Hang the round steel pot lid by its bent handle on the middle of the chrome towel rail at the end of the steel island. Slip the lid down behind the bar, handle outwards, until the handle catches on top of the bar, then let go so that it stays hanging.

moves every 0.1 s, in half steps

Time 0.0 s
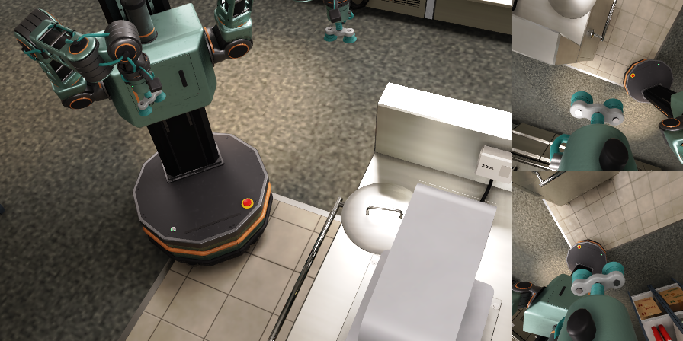C553 R409736483505600500440502420040e344709521 L520739524504599491407507537040e464705572

hold
L500506491498498501500
L500514480497492499500e527504512
L504528459493484499500e557508530
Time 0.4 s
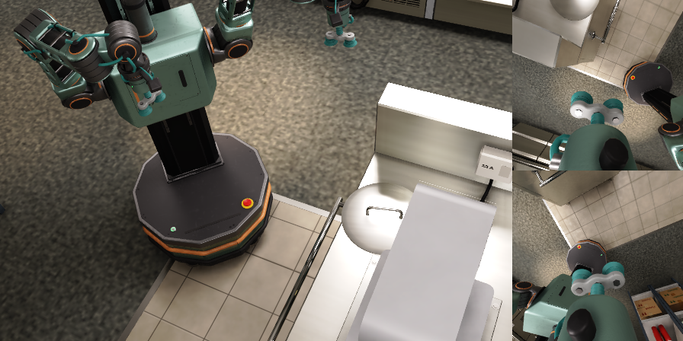C553 R409737483505600500440503420040e344709521 L520741521505599489406508533040e467706573

L505540437486478497500e582516543
L505550421478472494500e595526548
L505554411470470491500e601538541
L505554406465470489500e599546531
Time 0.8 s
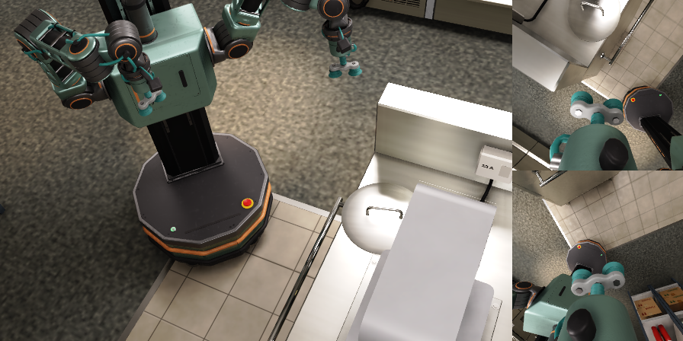C553 R409736483505600500440502420040e344710521 L521751506511597478402515514040e485712581

L506556408458470488500e587548525
L506554413452470486500e575548522
L504552418450474485500
L505552421448476485500
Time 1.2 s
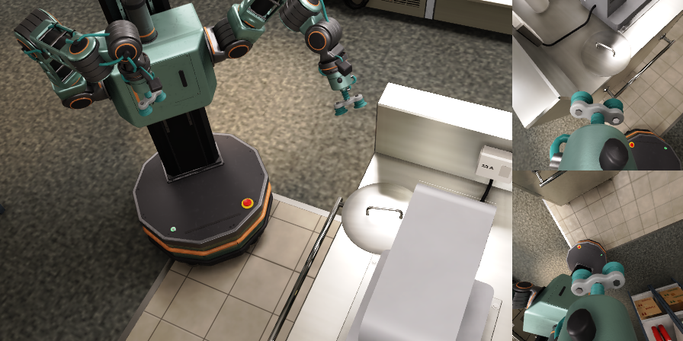C553 R409736483505600500440502420040e344709521 L522764486530581450405526484040e501721585

L506554423449478487500
L506558423455476496500
L509564420466476508500
L511564425487476521500
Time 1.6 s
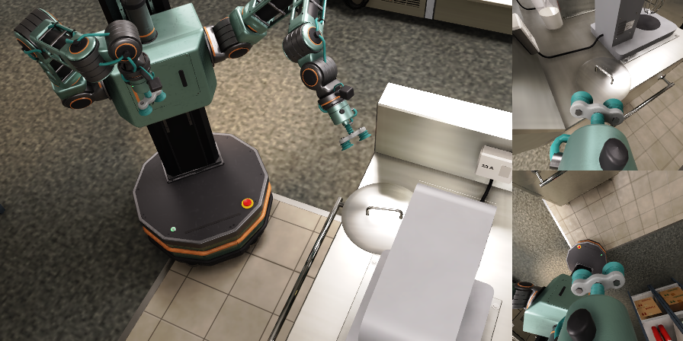C553 R409736483505600499440502420040e344709521 L524777469540566437410517461040e508729578

L512556442513480529500
L508546457528484536500
L507540466534486538500
L508538473532486534500
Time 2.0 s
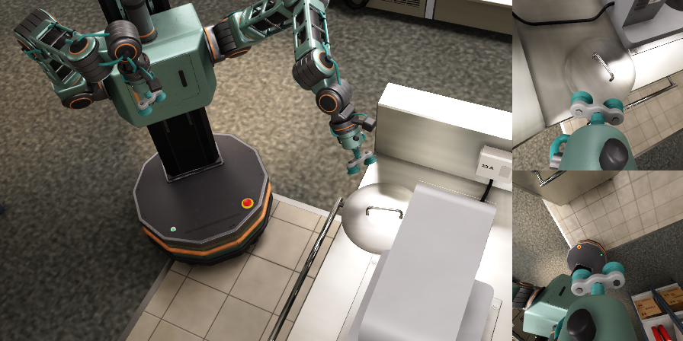C553 R409736483505600499440502420040e344709521 L526786460527586457413503451040e502732558

L507536475526488526500
L505526481516492517500
L502516488508494508500
L500506496
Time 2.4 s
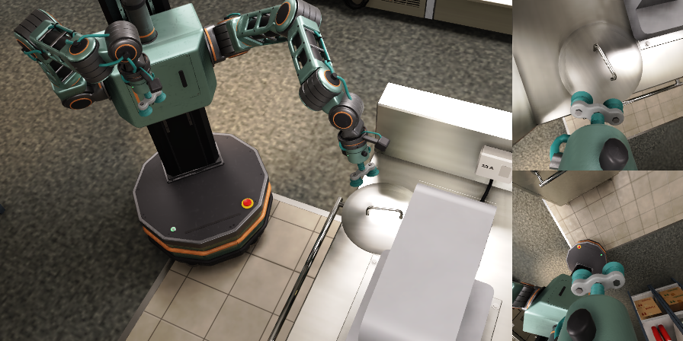C553 R409737483505600500440502420040e344709521 L527792456519593468416499446040e495737544

L502502499
L500500500500500500500
L500500500
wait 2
L501506497503500503460
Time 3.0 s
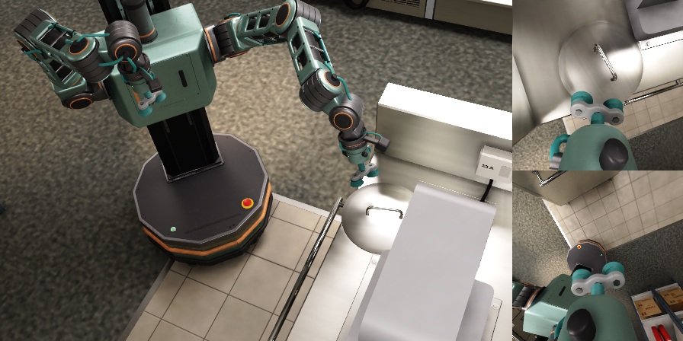C553 R409737483505600500440502420040e344709521 L527792456519593468416499446040e495738544

L502514495509500507500
L503528492520500511500
L504540489526502515500
L503548488527502517500
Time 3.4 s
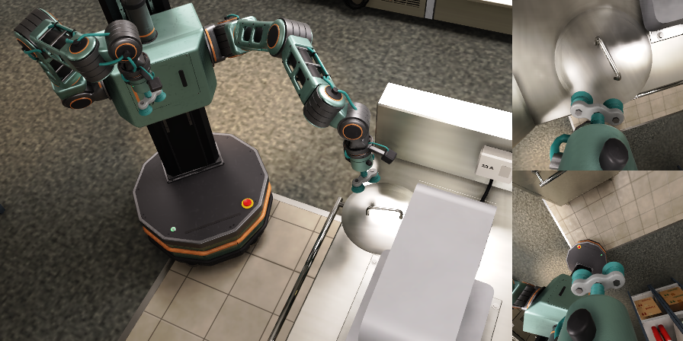C553 R409736483505600499440502420040e344709521 L528797455512597480415499447000e487746531

L500548489526502515500
L498542494517502508500
L498536501
L501528502
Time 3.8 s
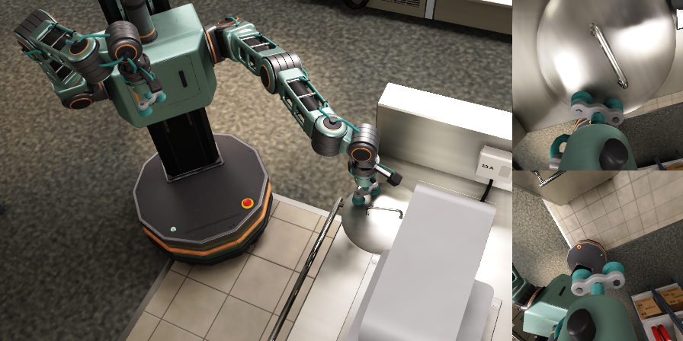C553 R409737483505600500440502420040e344709521 L528807453505600492415500447000e483759521

L500522500500500500500
L499516498
L500510500
hold
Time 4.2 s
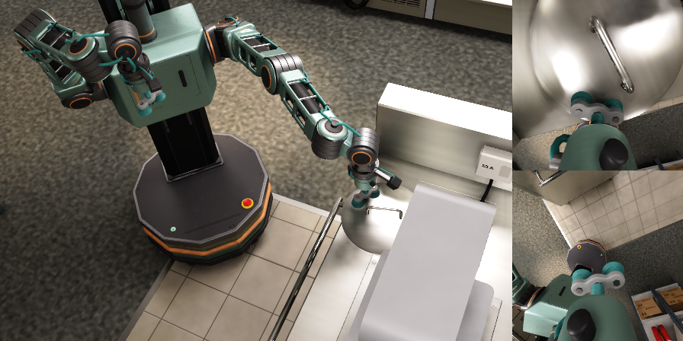C553 R409736483505600500440502420040e344709521 L528809454505600492415500448000e483760521

L502508499500500500500
hold
L502506499
L502500499
L502490499
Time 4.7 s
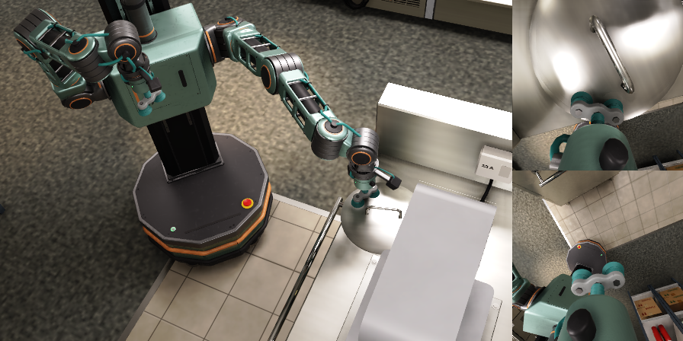C553 R409736483505600500440502420040e344709521 L528810454504600493415500448000e483760521

L500474500
L498460501
L496458502
L496464502
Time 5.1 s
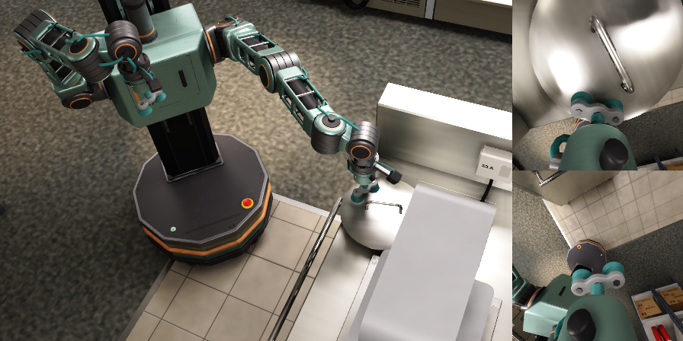C553 R409736483505600500440502420040e344709521 L528803454504600493415500448000e482758521

L497478499
hold
L500498500
hold
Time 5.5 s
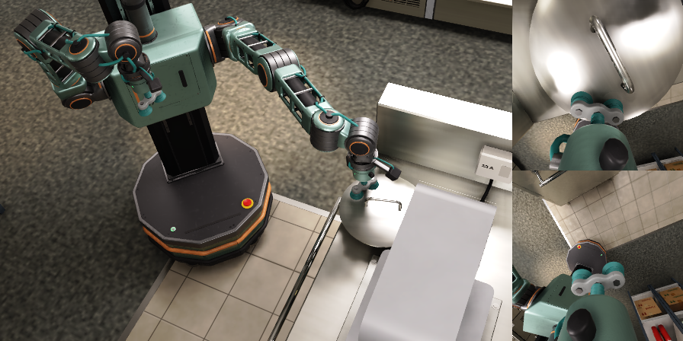C553 R409737483505600500440502420040e344709521 L527801454504600493415500448000e481757521

L500496500497500499500
L495484504497504497500
L489470509497508493500
L477460512497520484500
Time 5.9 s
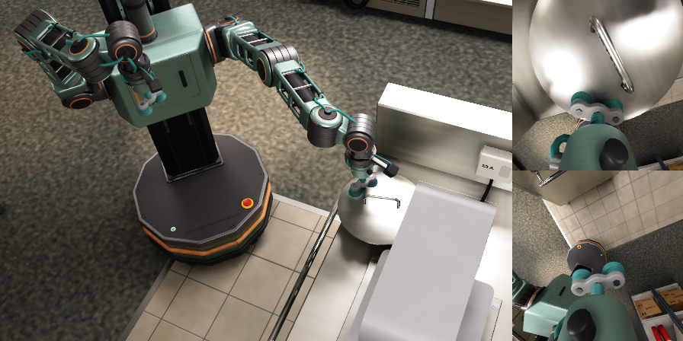C553 R409737483505600500440502420040e344709521 L526798455506599492413501450000e481752523

L467456510495532474500
L464462502496540467500
L468472496497540462500
L471484489499538461500
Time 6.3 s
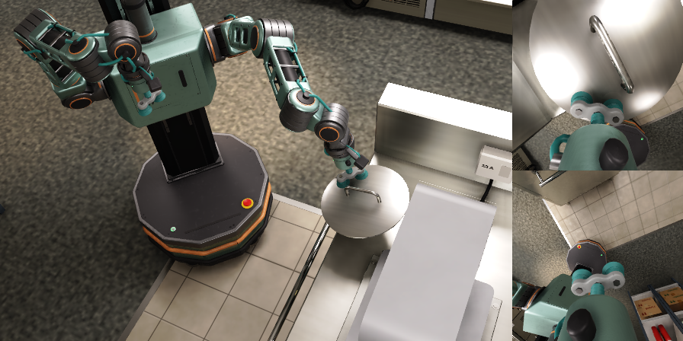C553 R409736483505600500440502420040e344709521 L519791456526596485406521474000e479738532

L473490483500538459500
L472494481501536456500
L474496481501532456500
L476498480505532456500
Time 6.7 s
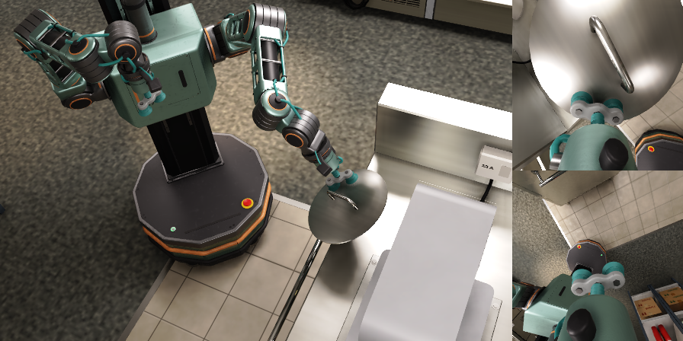C553 R409736483505600500440503420040e344709521 L513789452549584477414551499000e474731535

L480500478507530456500
L479502476509528455500
L479504476511528454500
L480506474512526453500
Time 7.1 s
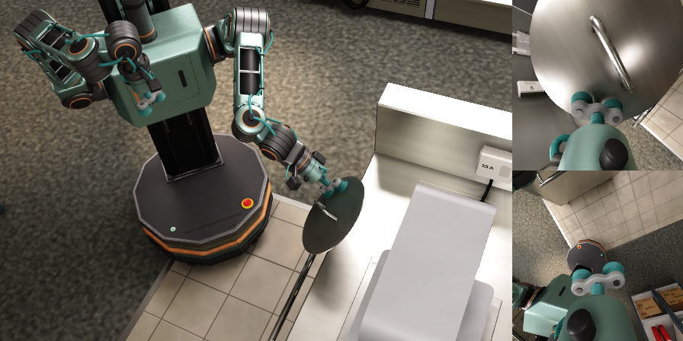C553 R409736483505600500440503420040e344709521 L509790447569566469438575521000e464730532

L482508473515526454500
L483512475518524455500
L487516475520524454500
L490520476520524456500
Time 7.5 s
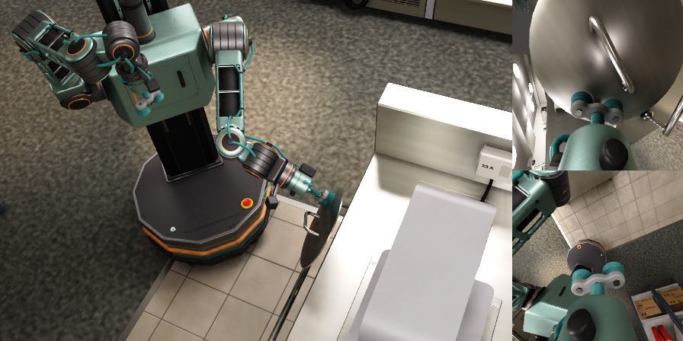C553 R408736483505600500440503420040e344710521 L505791442581547464467586539000e453735526

L494528476523524457500
L499538477526522458500e479546468
L502548475526522460500e496554467
L506568478526520465500e489562465
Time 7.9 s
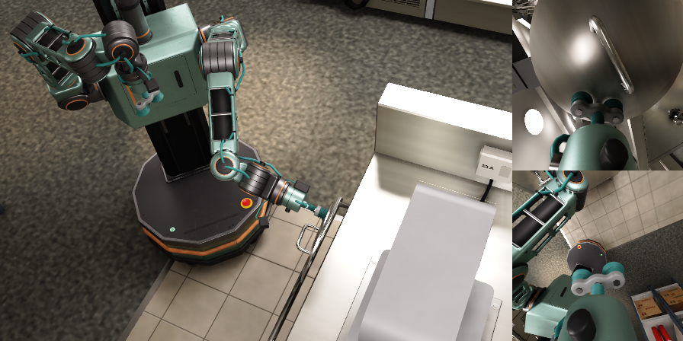C553 R407736483505600500440503420040e346710521 L502797436586527456503582558000e450745519

L505586481525518472500e489568465
L498590490517512484500e501564471
L492584497507506497500
L487564499502502504500
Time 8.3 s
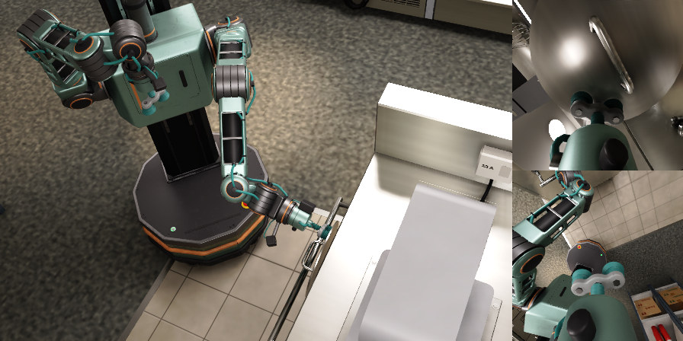C553 R411737484504600499440502420040e344710521 L504818433584521450523570568000e450758512

L482544499502500504500
L489534500
L502528504502500504500
L506520504
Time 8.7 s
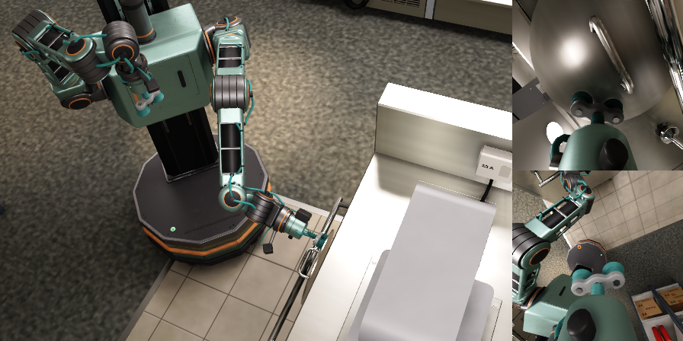C553 R408736483505600500440503420040e344709521 L501826433584523451522569569000e450764511

L503512503
hold
L497498499
hold
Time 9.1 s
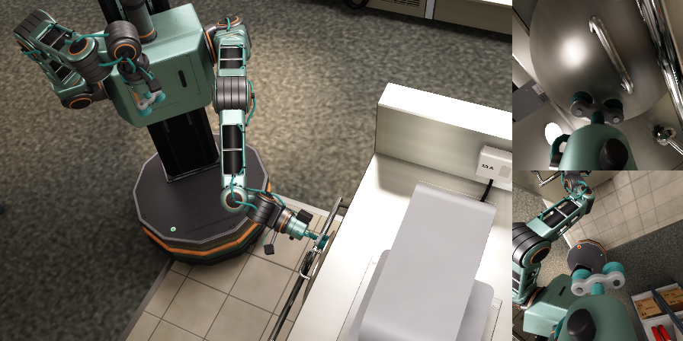C553 R409737483505600500440503420040e344709521 L501828433584523451521569569000e450765510

hold
hold
hold
L500508500501502506500
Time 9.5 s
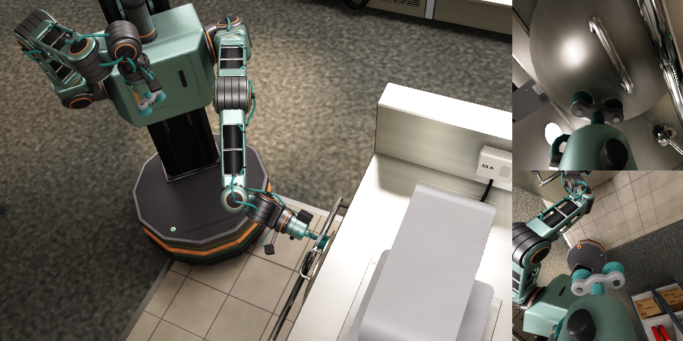C553 R409737483505600500440503420040e344709521 L501828433584523451521569569000e450765510

L500518500502502510500
L500528500506500513500
L498532501506500515500
L498528501506500515500
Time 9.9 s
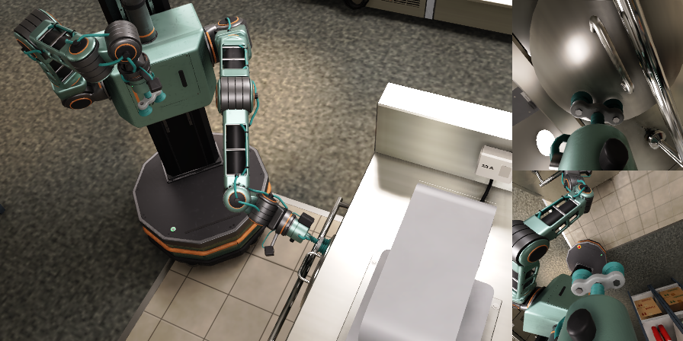C553 R409737483505600500440503420040e344709521 L501833433581532452516568572000e452765510

L500522500505500511500
L501516502504502509500
L500514500503502507500
L500510500501500506500
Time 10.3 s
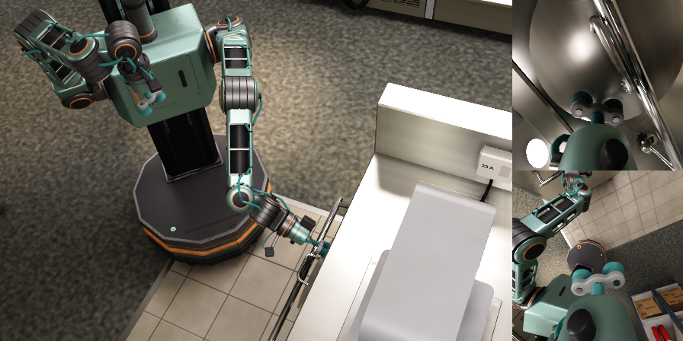C553 R409736483505600500440502420040e344709521 L501838433579539452512566574000e454765510

L500506500500500504500
L501504502502500504500
L499506503
hold
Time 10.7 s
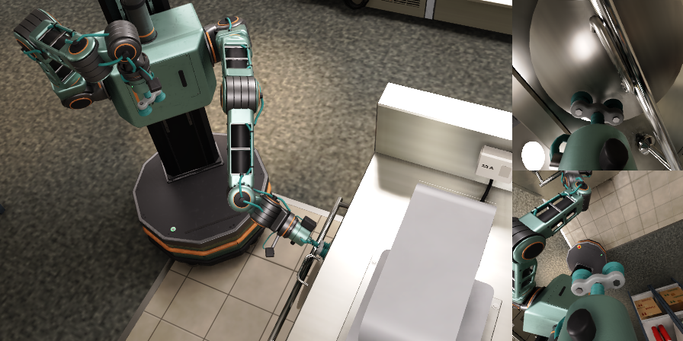C553 R409736483505600500440503420040e344709521 L501838433578541453510566574000e455765511

hold
L498506501500502500530
hold
hold
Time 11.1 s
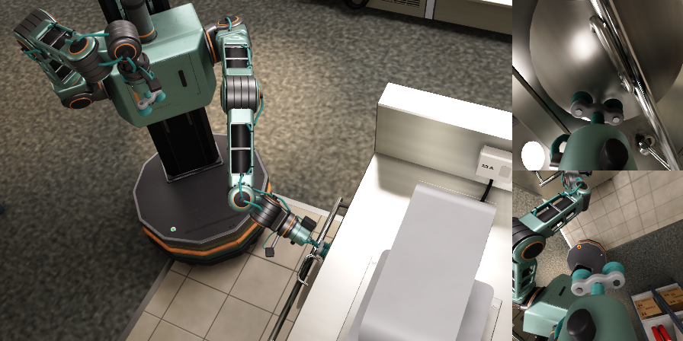C553 R409736483505600500440502420040e344709521 L501839433578541453510566574040e455765511

hold
L500500500500500500500
L500498500
hold
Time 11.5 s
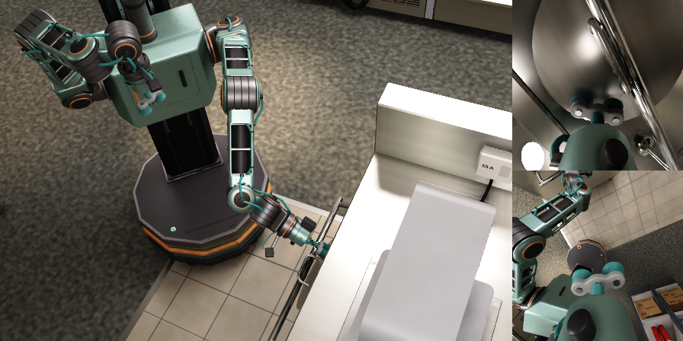C553 R409736483505600500440502420040e344709521 L501839433578541453510566574040e455766511

L498498501
L493496505
L488494507
L482490510
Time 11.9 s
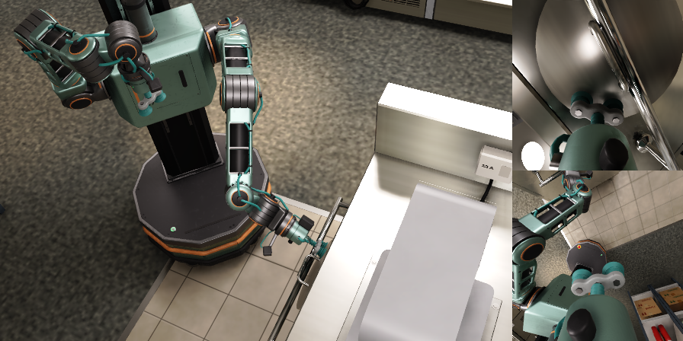C553 R409737483505600500440502420040e344709521 L499838434578541453510566574040e454764511

L478486514
L468476521503500503500
L455466526507500510500
L444452533509500516500
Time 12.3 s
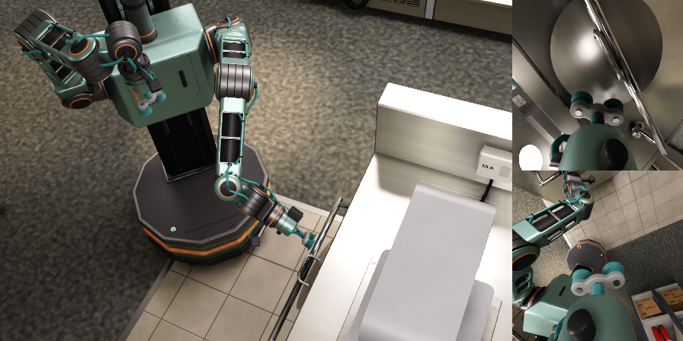C553 R409737483505600500440503420040e344709521 L491832439576546454507564576040e452757513

L438442538512500519500
L442442536512498519500
L455450528507498512500
L472468516505500507500
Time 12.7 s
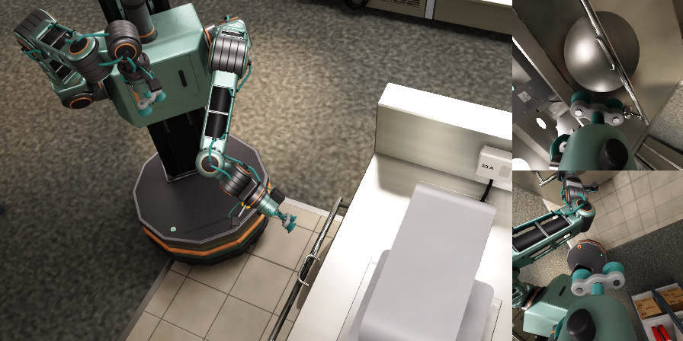C553 R409736483505600500440502420040e344709521 L481822446571556457501560580040e451742520

L489486505
hold
hold
hold
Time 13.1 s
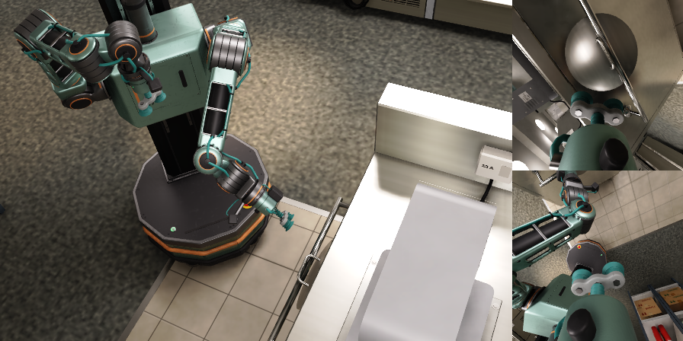C553 R409737483505600500440503420040e344709521 L479820446570558458500559581040e451740522

hold
hold
hold
hold
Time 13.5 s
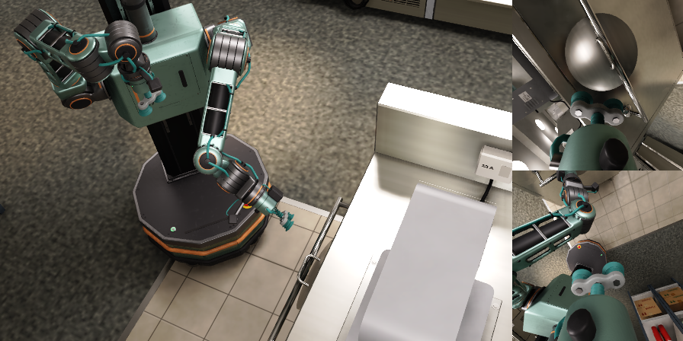C553 R409737483505600500440502420040e344709521 L479820446570558458500559581040e451740522

hold
hold
hold
hold
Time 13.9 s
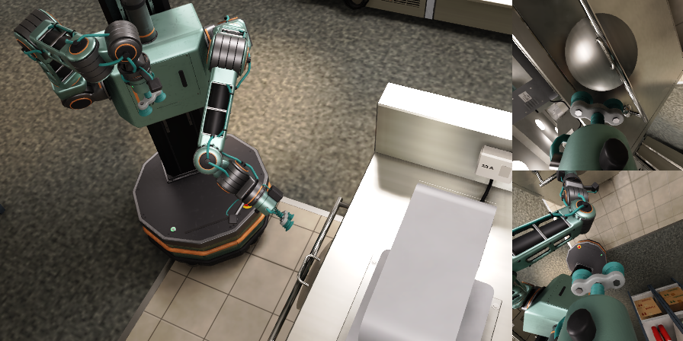C553 R409737483505600500440502420040e344709521 L479820446570558458500559581040e451740522

done
